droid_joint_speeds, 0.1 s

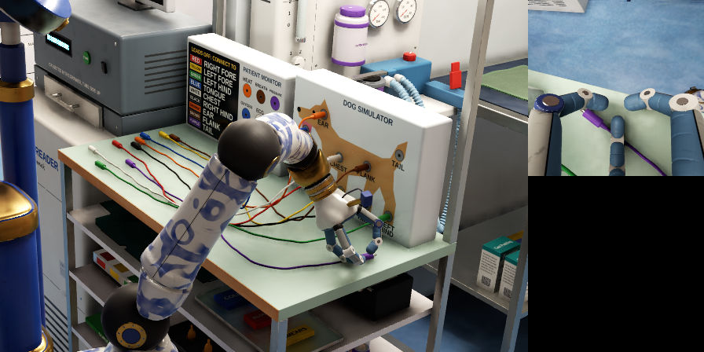R joints -142 -28 -114 107 -67 73 -109, 545 -27 27, 32 -50 -80, -87 18 -46, 24, tips 0 -19 133, 17 10 132, -18 13 134. Torso joints 369. Base. Camera -536 -1068 842, 57 72 -40, 80 -60 5

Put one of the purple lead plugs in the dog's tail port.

[0.00, 0.00, 0.00, 0.00, 0.00, 0.00, 0.00, 0.83, 0.000, 0.000, 0.000, 0.000, 0.000, 0.000, 0.010, -0.029, -0.012, 0.000, 0.000, 0.000, 0.00]
